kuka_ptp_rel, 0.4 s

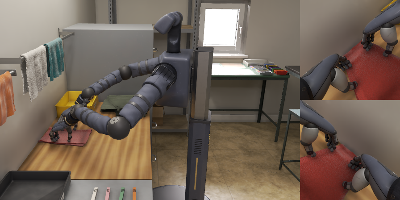R joints 74 0 -96 66 48 -43 57, 606 162 29, 1 18 -98, 88 47 9, 49, tips 15 15 125, 21 79 125, 4 79 125, -13 80 122, -27 82 110. L joints 37 58 -50 103 42 -50 47, 574 284 29, 9 -15 -98, -100 1 -9, 50, tips 15 -14 124, 21 -79 125, 4 -79 125, -12 -80 122, -27 -82 109. Torso joints 669. Base. Camera -168 1533 731, 21 -92 -33, -98 -22 1

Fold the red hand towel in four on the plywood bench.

R: PTP_REL {A1 -0.50, A2 0.08, A3 -0.02, A4 -0.41, A5 -0.13, A6 0.62, A7 -0.20}
R: GRIP(50.3)
L: PTP_REL {A1 -0.21, A2 -0.47, A3 -0.17, A4 -0.57, A5 -0.44, A6 0.35, A7 -0.01}
L: GRIP(49.8)
